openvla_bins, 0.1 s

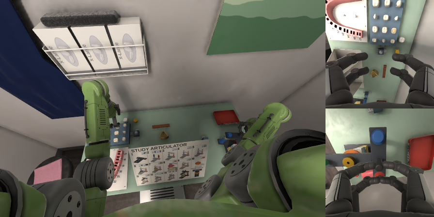R 499 157 740, -3 55 84, 6 -83 55, 10, tips 18 -14 130, 18 12 131, -18 6 128, -18 -6 128. L -269 67 686, 0 56 83, -16 -82 56, 49, tips 18 32 130, 18 -32 131, -18 -32 130, -18 32 131. Base. Head -7 56. Camera 1670, 0 -56 -83

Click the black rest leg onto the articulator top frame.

127 129 130 128 128 128 0 128 128 128 128 128 128 128 128 128 128 128 128 128 128 128 128 128 128 98 128 128 128 128 128 128 128 128 128 128 128 128 128 128 128 128 128
